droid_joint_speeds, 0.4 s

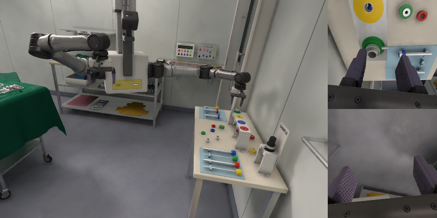R joints 128 38 -104 98 -59 96 -122, 486 -181 1184, 0 0 -100, 0 -100 0, 94. L joints 86 79 -76 73 86 -98 -48, 458 668 993, 1 1 -100, -66 -75 -1, 50. Torso joints 258. Base. Camera 1377 -204 1464, -84 33 -43, 33 94 7

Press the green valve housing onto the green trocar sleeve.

[0.00, -0.01, 0.00, -0.01, 0.00, 0.00, 0.00, 0.00, -0.28, 0.10, -0.06, 0.64, 0.07, 0.28, 0.87, 0.47, 0.000, 0.000, 0.000, 0.000]
